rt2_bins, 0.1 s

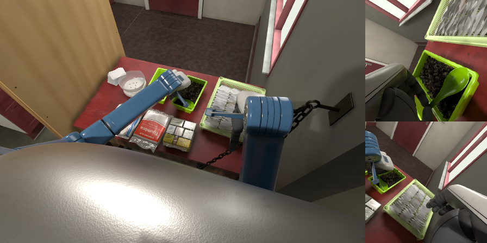R 507 -54 322, 0 0 -100, 100 0 0, 136, tips 21 -15 175, 30 148 177, 6 149 178, -18 150 173, -40 147 146. L 775 268 73, 12 38 -92, -93 37 3, 0, tips 26 -53 155, 27 -75 155, 9 -64 92, -14 -60 82, -31 -59 74. Camera 122 22 895, 51 16 -85, 30 -96 0

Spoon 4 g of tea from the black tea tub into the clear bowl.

0 128 128 128 128 128 128 0 128 128 128 128 128 128 128 128 128 128 128 128 128 128 128 135 127 132 128 135 116 254 128 128 128 128 128 128 128 128 128 128 128 128 128 128 128
